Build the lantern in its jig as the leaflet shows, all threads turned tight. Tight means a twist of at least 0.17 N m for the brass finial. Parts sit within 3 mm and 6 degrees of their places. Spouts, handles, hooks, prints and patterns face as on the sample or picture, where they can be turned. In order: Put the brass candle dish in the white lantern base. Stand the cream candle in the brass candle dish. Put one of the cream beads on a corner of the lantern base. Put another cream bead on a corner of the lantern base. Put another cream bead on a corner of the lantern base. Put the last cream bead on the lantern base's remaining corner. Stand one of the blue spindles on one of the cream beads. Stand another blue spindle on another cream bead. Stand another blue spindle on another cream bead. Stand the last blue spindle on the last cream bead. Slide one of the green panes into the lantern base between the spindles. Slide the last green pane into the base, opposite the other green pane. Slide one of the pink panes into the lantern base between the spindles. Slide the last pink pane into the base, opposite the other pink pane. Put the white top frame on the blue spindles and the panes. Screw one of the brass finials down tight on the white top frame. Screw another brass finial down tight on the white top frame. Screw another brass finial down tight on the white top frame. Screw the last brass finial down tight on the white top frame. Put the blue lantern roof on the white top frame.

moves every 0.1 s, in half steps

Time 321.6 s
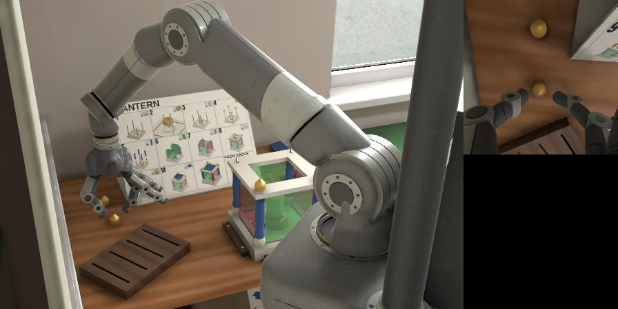C526 R422685556500600500592500539037t500469676i530624657m500530677r470622659e483561501

R500532500t500510500m500490500
R502522500t500503499m500497499r500502498
R500510500500500500500t500506498i500497503m500492497r500499501
R500504500t500508497i500492506m500487495r500495504
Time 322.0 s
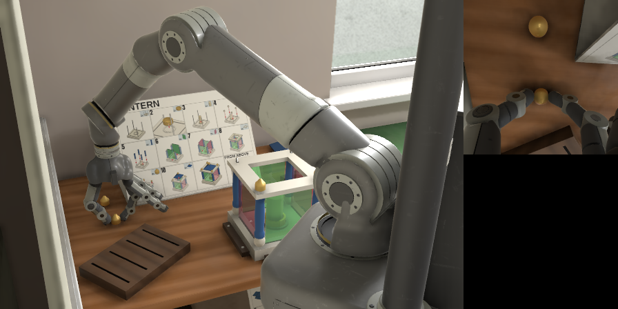C526 R422691556500600500592500539021t500478675i530624658m500521677r470621660e481564502

Ri500491508r500492506
Ri500492506r500491507
Ri500492506r500492506
Ri500492506r500492505
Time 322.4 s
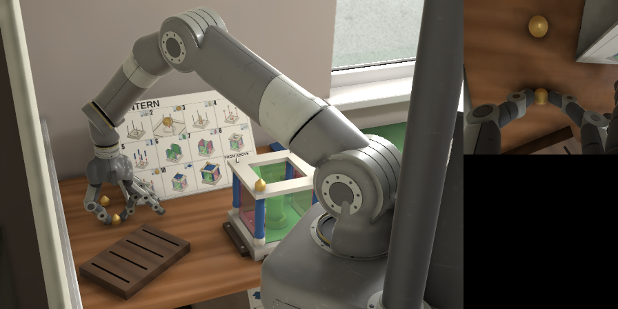C526 R422691556500600500592500539019t500478675i530614666m500520676r470612667e481564502

Ri500492505
Ri500492505r500496503
Ri500495503r500494504
Ri500495503r500494503
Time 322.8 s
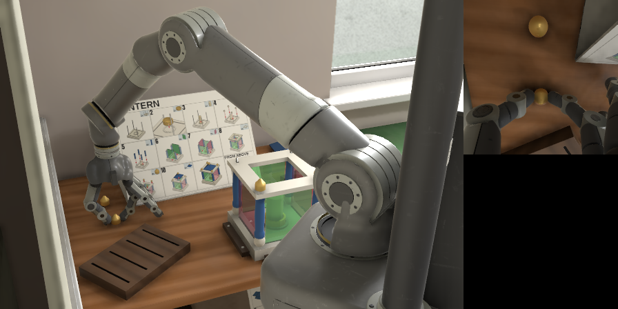C526 R422691556500600500592500539019t500478675i530605671m500520676r470607671e481564502

Ri500496502r500501499
hold
R500500500
R500488500i500497501m500488497
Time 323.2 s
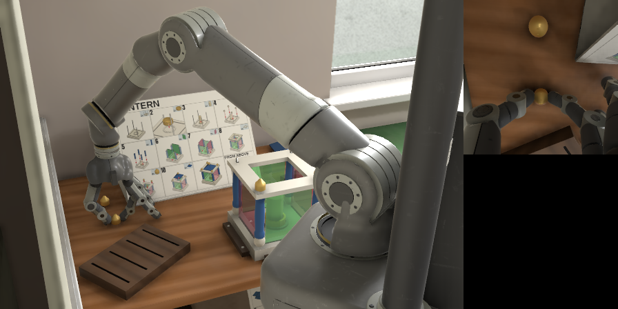C526 R422691556500600500592500539019t500478675i530601674m500520676r470602674e481564502

R504472501500498500500
R521448502500488500500i500497501
R542430504500476500500t500509497i500496501m500488496
R562424506500462500500
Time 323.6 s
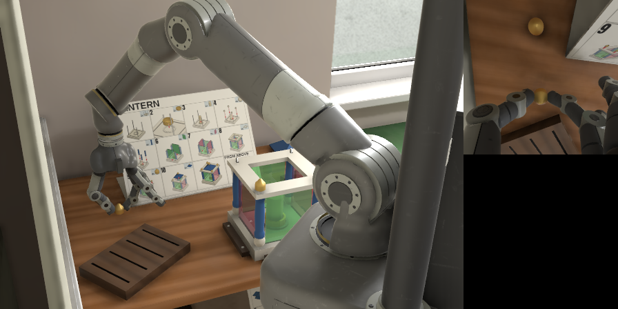C526 R425683556500600500589500545019t500478675i530597675m500520677r470603674e486556501

R577426509500452498500
R585430510498448498500
R590436511498446500500
R592440511500444500500
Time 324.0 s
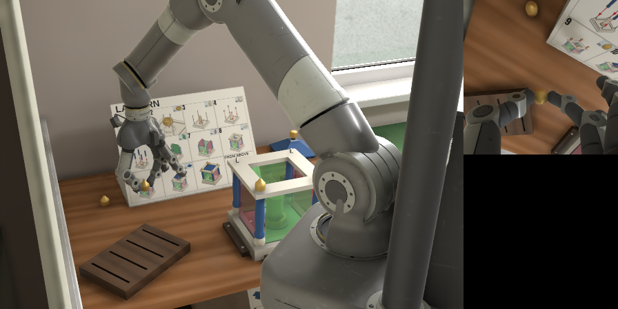C526 R445666559499600500564500577019t500478675i530594676m500520677r470603673e502540500

R592442511500444498500
R591444509498444498500e577456495
R592446511498444498500e576460493
R594448512500444498500
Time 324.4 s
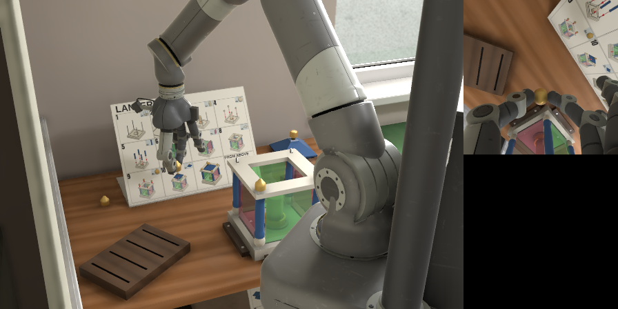C526 R465654561499600500525500597019t500478675i530594676m500520677r470603673e519529498

R592452511500444498500
R592456511498442498500
R592458511498444498500
R594460512498444500500
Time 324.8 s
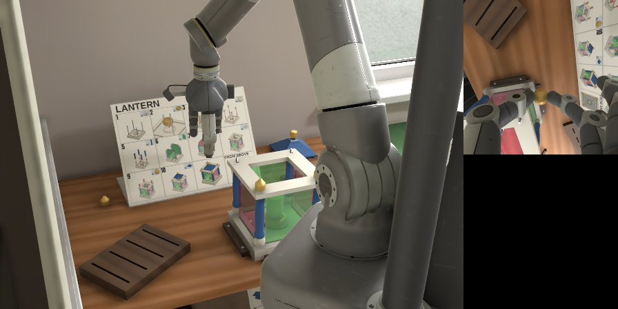C526 R486644563500600500482500598019t500478675i530594676m500520677r470603673e532522493

R592462511498442500500
R592466511500444498500
R592468511500444498500
R594472510500442498500
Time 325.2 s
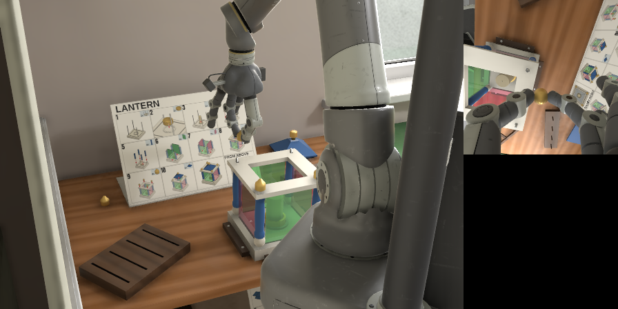C526 R503637565499600500447500585019t500478675i530594676m500520677r470603673e542518487

R594478510500442498500
R594488510498444498500
R590500511498444500500
R577522509500450500500
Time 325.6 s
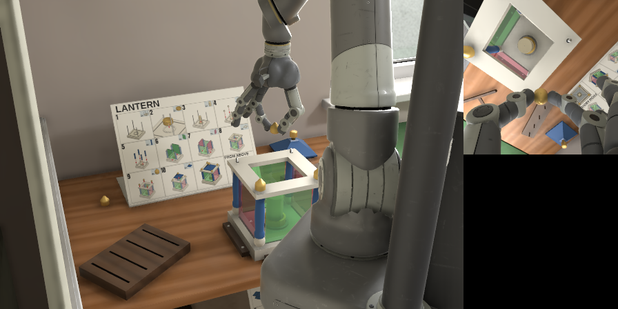C526 R524633567500600499416500554019t500478675i530594676m500520677r470603673e549516485

R562542506500460498500
R535544503500478498500
R513534502
R502516500
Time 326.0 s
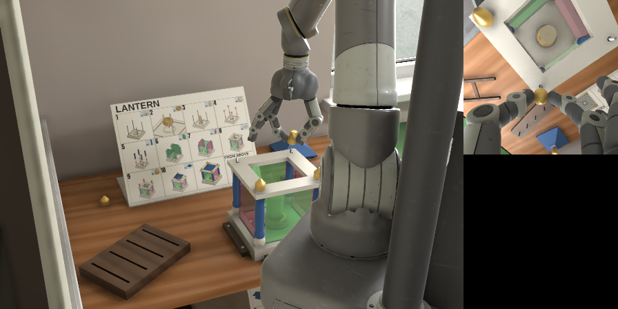C526 R535642569500600499405500532019t500478675i530594676m500520677r470603673e552518489

R498504498
hold
R500500500
hold
hold
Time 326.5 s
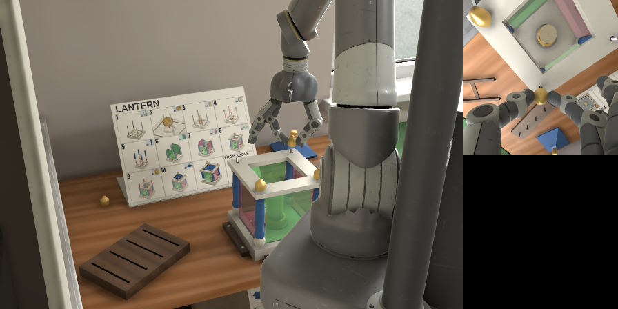C526 R535642569500600499406500533019t500478675i530594676m500520677r470603673e552518489

R497502496502500502500
R497506494504500501500
R497506496
R500506500
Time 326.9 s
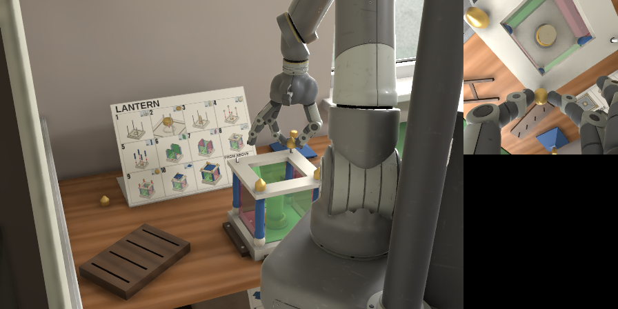C526 R535643568500600501406499533019t500478675i530594676m500520677r470603673e552518488

R500510500
R500510500
R500508500
R500508500
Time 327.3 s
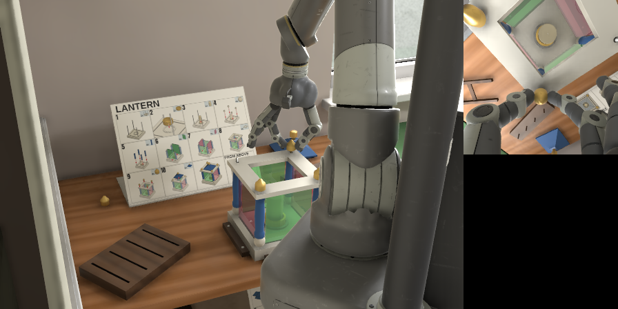C526 R535645568500600501406499533019t500478675i530594676m500520677r470603673e552518489

hold
hold
hold
R500500500500506500500t500510497m500485494
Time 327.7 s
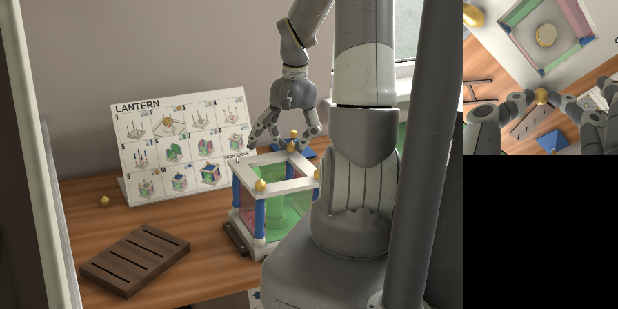C526 R535646568500600501406499533019t500478675i530594676m500520677r470603673e552518489

R500500500500512500500t500512496m500482493
R500500500498522500500
R500500500498536500500t500512496m500481493
R498500500498564500500e496502503
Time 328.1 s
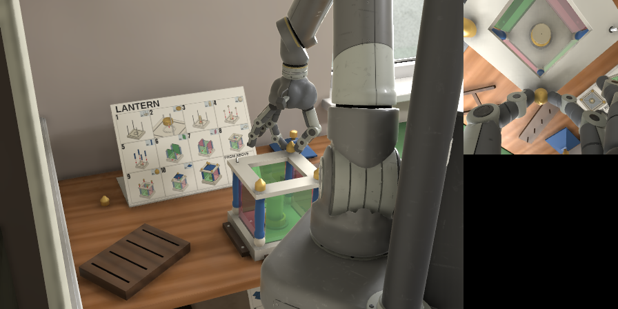C526 R535646568499600500413499549018t500479675i530594676m500520677r470603673e551519490

R498500500500592498500
R498500500500602500500
R498500500500604500500
R500500502500604500500
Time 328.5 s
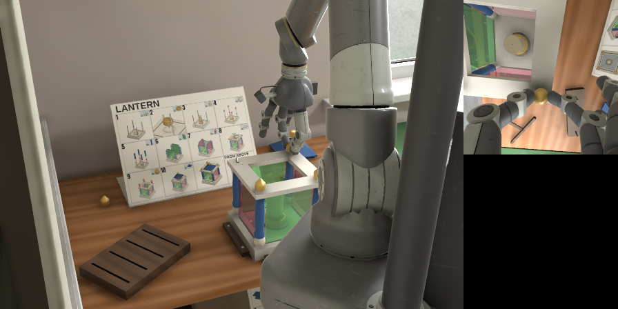C526 R534646568500600500459500591018t500479675i530594676m500520677r470603673e548519490

R500500502500604500500
R500500502500606500500
R500500502500604500500
R500500502500604500500
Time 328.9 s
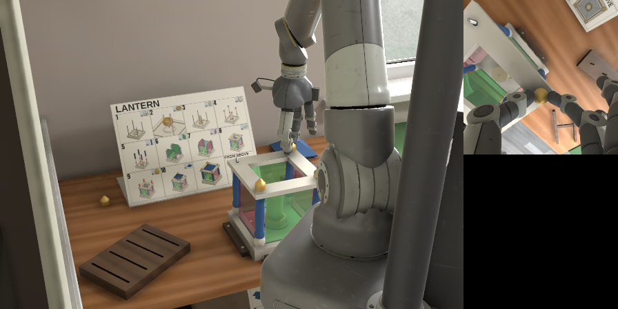C526 R534646569500600500546500589018t500479675i530594676m500520677r470603673e544519489

R500500500500604500500
R500500500500604500500e490500500
R500500500500604500500
R500500500500604500500
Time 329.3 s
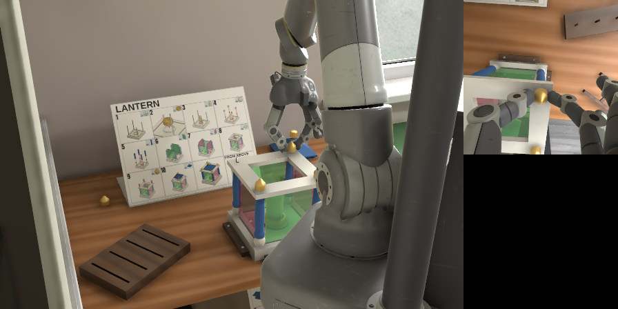C526 R535646569500600500592500539018t500479675i530594676m500520677r470603673e541519489

R500500500500604500500
R500500500500604500500
R500500500500604500500
R500500500500604500500
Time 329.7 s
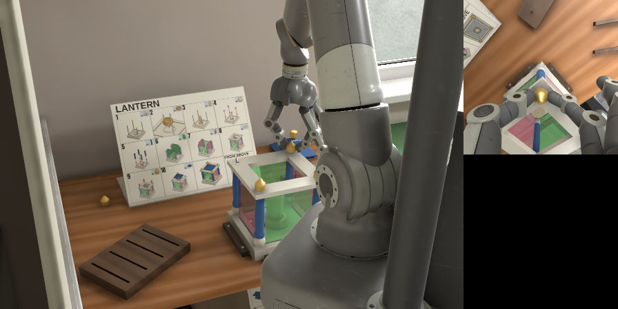C526 R535646569500600500588500452018t500479675i530594676m500520677r470603673e536519489

R500500500500604500500
R500500500500604500500e485502499
R500500500500602500500
R502500500500604500500
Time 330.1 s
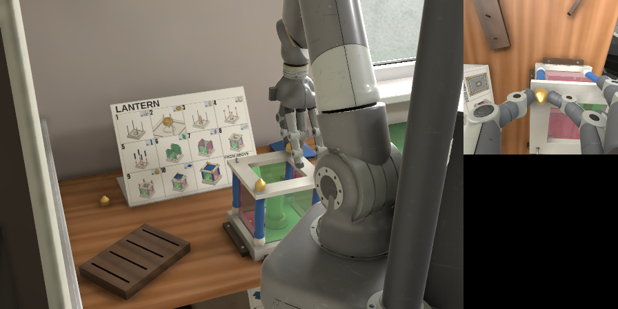C526 R535646569499600500527500404018t500479675i530594676m500520677r470603673e532520488

R500500498500598498500
R500498500500560498500
R500498500500520500500
hold
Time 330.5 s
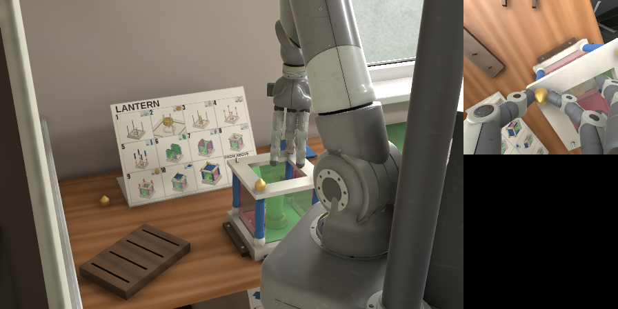C526 R535646569500600500480500402018t500479675i530594676m500520677r470603673e529520488

hold
R500500502500496500500t500506498m500490497r500503498
R500500500500492500500t500500499m500499500r500501500
R500500500500486500500t500498500m500501500
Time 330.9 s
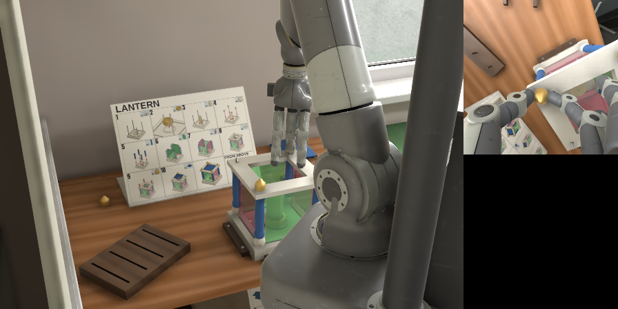C526 R535646569500600500483500401019t500478675i530594676m500521678r470602674e529520488

R500500500500474500500t500497500m500502500
R500500502500444500500t500496500m500503500
R500500502500414500500t500496500i500502499m500504500
R498500500500400500500i500504498r500501499
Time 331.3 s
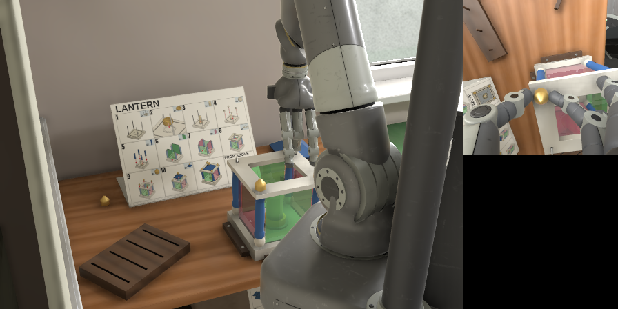C526 R535646569500600500515500401025t500475675i530594676m500523678r470603673e531520488

R498500500500398500500t500498500i500516492m500502500r500511493
R498500500500398500500t500498500i500520489r500514491e527496503
R498500500500398500500i500516490r500512491
R500500500500398502500i500514490r500508494
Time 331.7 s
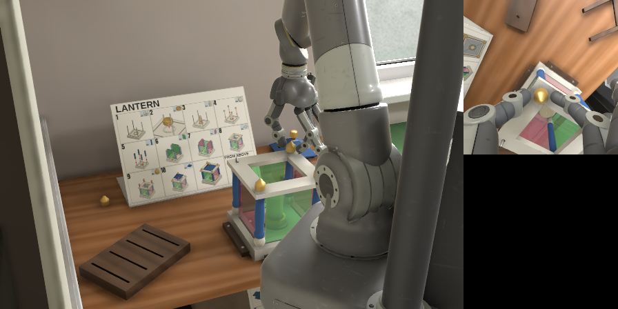C526 R535646569500600500586500448030t500472676i530613666m500526678r470615665e537519489

R498500500500398502500i500511492r500509492
R498498500500398500500m500501500r500508494
R500498498500398500500i500504496
R500500498500398500500r500504496
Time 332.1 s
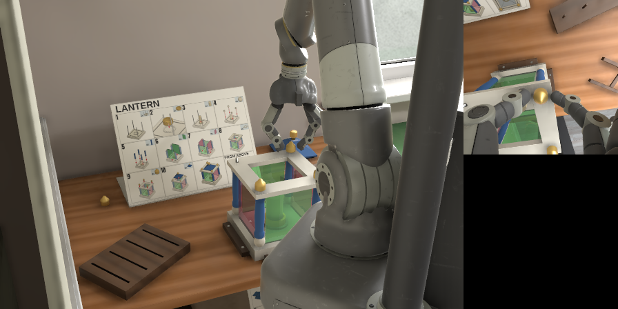C526 R535646569500600500599500514031t500472676i530624658m500526678r470622660e540519489

R500500498500398500500i500501499
R498500498500398500500
R500500498500398500500
R500500498500398500500
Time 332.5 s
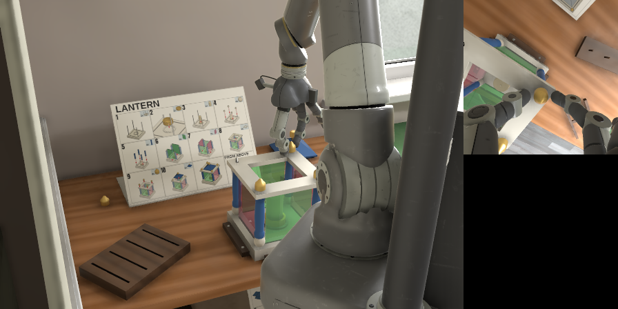C526 R534646569500600501552500586032t500472676i530625657m500527678r470625657e544519489

R502500498500398500500e523500504
R502500498500398500500
R502500498500398500500
R500500498498398500500
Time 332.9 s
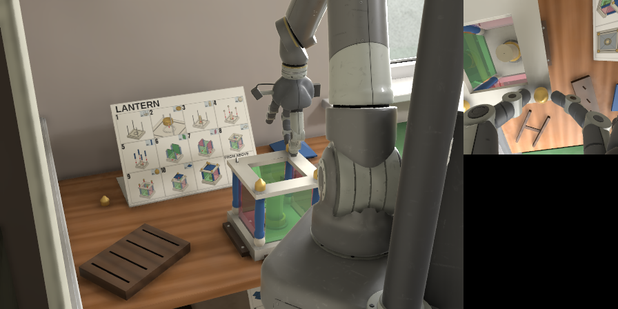C526 R535646568500600501476499597032t500472676i530625657m500527678r470625657e548518489

R502500500500398500500
R502500500500398500500
R502500500500398500500
R500500500500400500500
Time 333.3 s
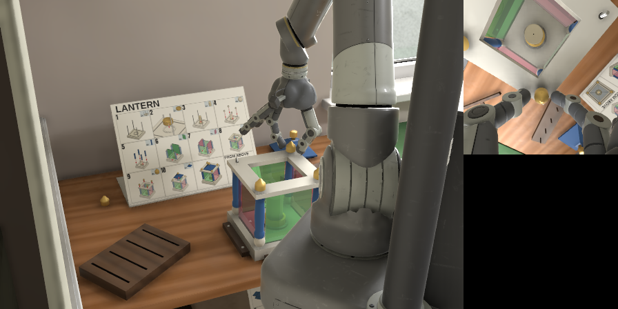C526 R535646568500600500414500552032t500472676i530625657m500527678r470625657e551519490

R502500500500400500500
R502500500500398500500
R502500502500398500500e523504504
R502500502500398500500
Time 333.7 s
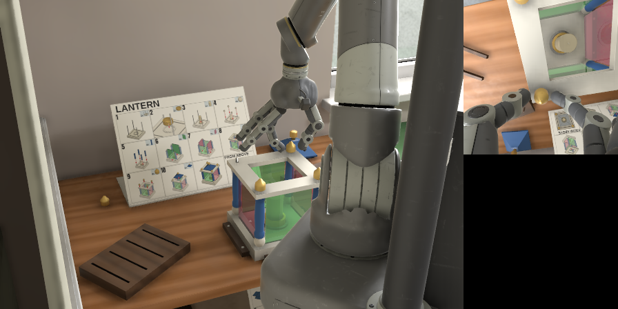C526 R535646568500600500403500477032t500472676i530625657m500527678r470625657e555519491

R502500502500398500500
R500500502500398500500
R498500502500398500500
R500500502500398500500
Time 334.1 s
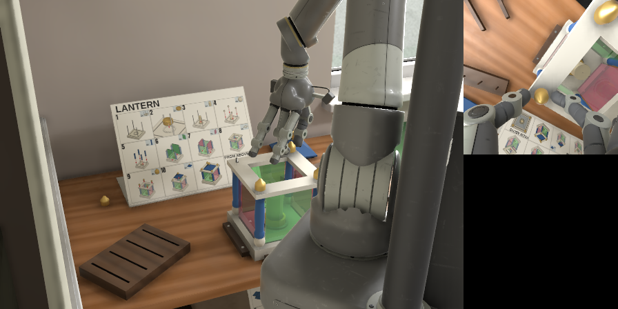C526 R535646568500600500440500420032t500472676i530625657m500527678r470625657e559520492

R500498500500406500500
R500498500500442500500
R500500500500480500500
hold
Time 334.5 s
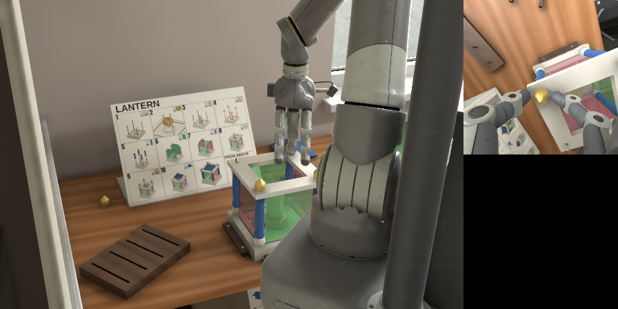C526 R535646569500600500491500400032t500472676i530625657m500527678r470625657e562520492

hold
R498502500500504500500t500503500m500496500
R498502498500508500500t500504500m500495500
R498502498500514500500t500504500
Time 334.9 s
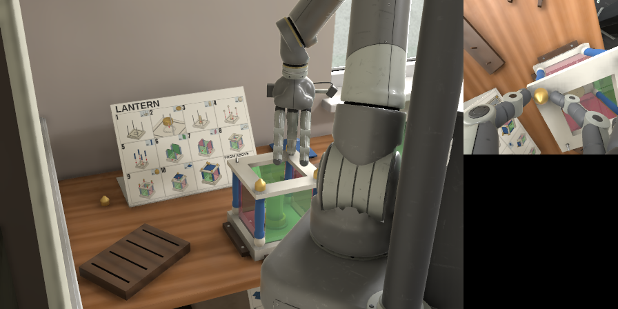C526 R535646569500600500490500401029t500473676i530625657m500525678r470625657e562521492

R498500498500526500500t500504500m500495500
R498500498500556500500t500504500m500495500
R498500500500586500500t500501500m500495500
R498500500500600500500t500502499m500496498r500499501e487498496
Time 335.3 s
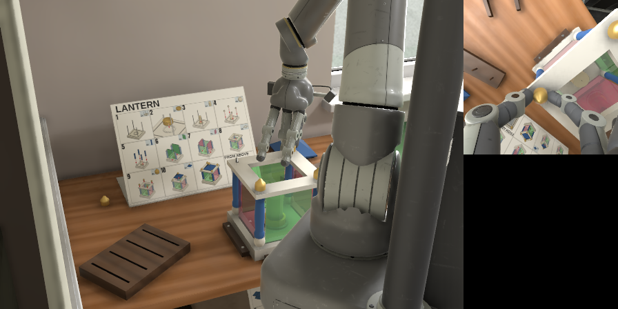C526 R535647568500600500450500414021t500476676i530625657m500520679r470625657e559520492

R500500500500604500500t500507497i500495504m500489495r500495505
R502500500500604500500t500512495i500493506m500482492r500493506
R500500500500602500500t500512496i500493506m500480492r500493506
R500498500500602500500t500512496i500492506r500492506
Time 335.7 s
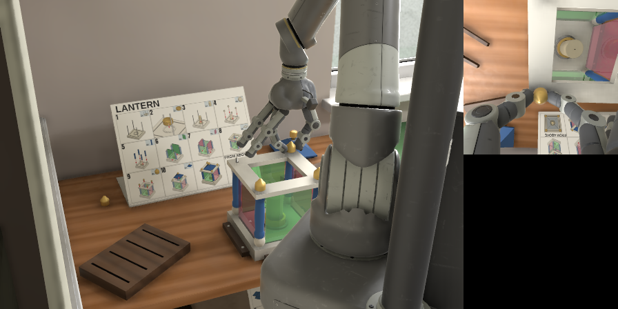C526 R535647568500600500406500466019t500477675i530620661m500519677r470620661e555520491

R500498502500600500500i500492506r500492506
R500498502500602500500i500492506r500492506
R500498502500602500500i500492505r500492505
R500498502500602500500i500492505r500492505
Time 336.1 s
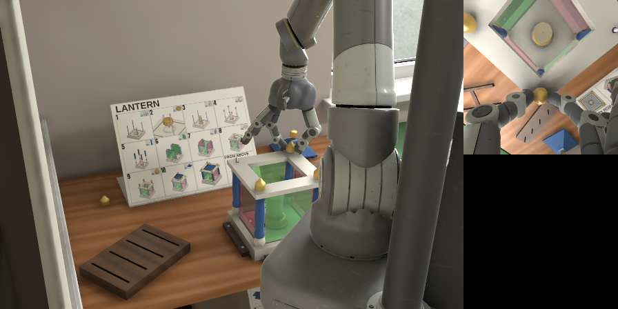C526 R535647569500600500414500550018t500478675i530610669m500519677r470610669e551519491

R500498502500602500500i500492505r500492505
R500498502500602500500i500492504r500492504
R502498502500602500500e489498498
R502498500500602500500
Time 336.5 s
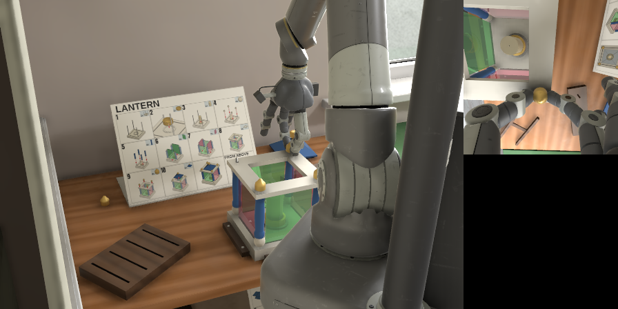C526 R535647569500600500474500597018t500477675i530600674m500519677r470600674e547519490

R502498500500602500500i500495502r500495502
R500498500500602500500
R502498500500602500500
R502498500500602500500
